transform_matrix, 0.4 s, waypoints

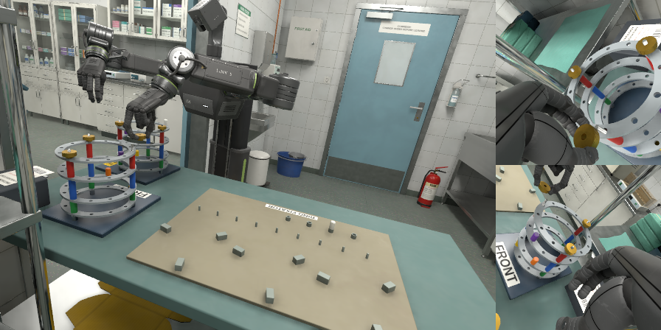R 558 54 259, 0 0 -100, 62 78 0, 30, tips 13 18 105, 20 61 105, 5 61 105, -8 34 55, -18 33 50. L 571 323 213, 0 0 -100, -100 4 0, 19, tips 13 -24 105, 20 -56 106, 5 -55 104, -9 -36 47, -18 -35 43. Base. Camera 925 946 400, -74 -58 -33, -65 75 13
right matrix: -0.782 0.624 0.000 0.558 0.624 0.782 -0.004 0.054 -0.002 -0.003 -1.000 0.259; gripper: 0.030; thumb: 0.013 0.018 0.105; index: 0.020 0.061 0.105; middle: 0.005 0.061 0.105; ring: -0.008 0.034 0.055; little: -0.018 0.033 0.050
left matrix: -0.041 -0.999 -0.003 0.571 -0.999 0.041 0.001 0.323 -0.001 0.003 -1.000 0.213; gripper: 0.019; thumb: 0.013 -0.024 0.105; index: 0.020 -0.056 0.106; middle: 0.005 -0.055 0.104; ring: -0.009 -0.036 0.047; little: -0.018 -0.035 0.043
base: 0.000 0.000 0.000

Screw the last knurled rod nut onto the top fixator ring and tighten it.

right matrix: -0.776 0.630 0.000 0.558 0.630 0.776 -0.001 0.054 -0.001 -0.001 -1.000 0.259; gripper: 0.029; index: 0.020 0.059 0.105; middle: 0.006 0.060 0.105; ring: -0.008 0.034 0.054; little: -0.017 0.033 0.050
left matrix: -0.012 -1.000 0.001 0.587 -1.000 0.012 -0.004 0.307 0.004 -0.001 -1.000 0.206; gripper: 0.005; thumb: 0.014 -0.031 0.103; index: 0.019 -0.050 0.104; middle: 0.005 -0.054 0.104; little: -0.018 -0.034 0.044
